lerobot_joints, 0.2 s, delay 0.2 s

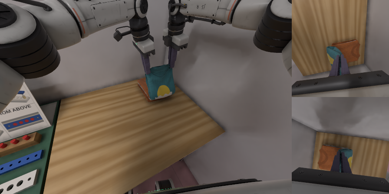R joints 115 13 -123 45 -63 86 97, 646 -215 975, 13 -12 -98, -95 -31 -9, 6. L joints 109 -10 -106 37 117 -81 -28, 601 -72 974, 15 -17 -97, 95 31 9, 6. Torso joints 274. Base. Head -7 46. Camera 150 -9 1244, 69 -8 -72, -12 -99 0
{"right_j1.pos": 115.0, "right_j2.pos": 12.8, "right_j3.pos": -123.4, "right_j4.pos": 44.6, "right_j5.pos": -63.4, "right_j6.pos": 85.8, "right_j7.pos": 97.3, "right_grip.pos": 5, "left_j1.pos": 109.4, "left_j2.pos": -9.8, "left_j3.pos": -105.7, "left_j4.pos": 36.7, "left_j5.pos": 117.3, "left_j6.pos": -81.2, "left_j7.pos": -27.9, "left_grip.pos": 5, "t1.pos": 274.2, "forward.pos": 0.0, "left.pos": 0.0, "turn_left.pos": 0.0, "pan.pos": -6.9, "tilt.pos": 45.8}

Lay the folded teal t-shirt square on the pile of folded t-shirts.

{"right_j1.pos": 110.8, "right_j2.pos": 11.0, "right_j3.pos": -123.2, "right_j4.pos": 41.2, "right_j5.pos": -65.3, "right_j6.pos": 79.0, "right_j7.pos": 97.5, "right_grip.pos": 4, "left_j1.pos": 106.2, "left_j2.pos": -10.1, "left_j3.pos": -107.6, "left_j4.pos": 35.0, "left_j5.pos": 112.9, "left_j6.pos": -76.2, "left_j7.pos": -29.8, "left_grip.pos": 4, "t1.pos": 274.2, "forward.pos": -0.1, "left.pos": 0.0, "turn_left.pos": 0.0, "pan.pos": -6.9, "tilt.pos": 45.8}
